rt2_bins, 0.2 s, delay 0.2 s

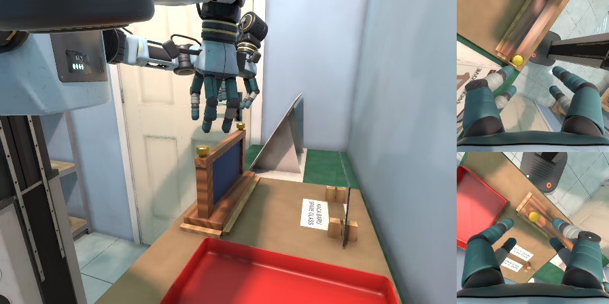R 375 -90 254, -13 8 -99, -33 94 12, 58, tips 19 -37 131, 19 37 131, -19 37 131, -19 -37 131. L 440 184 263, -27 -26 -93, -91 -24 33, 57, tips 19 37 131, 19 -37 131, -19 -37 131, -19 37 131. Base. Camera 387 -546 328, 4 95 -29, 100 -5 -1

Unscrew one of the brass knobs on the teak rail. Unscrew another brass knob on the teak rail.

0 128 128 119 126 126 127 124 128 128 128 128 128 128 128 128 128 128 128 128 133 126 113 138 112 96 123 128 128 128 128 128 128 128 128 128 128 128 128 128 128 128
